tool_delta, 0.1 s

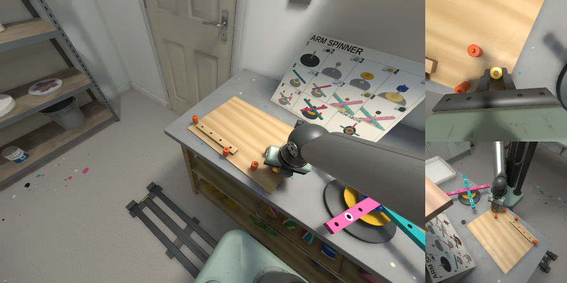R 212 464 257, 9 96 28, 95 0 -31, 26. Base. Camera 491, 0 78 62, 100 0 0

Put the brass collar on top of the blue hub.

R504510480500500501491 B500500500
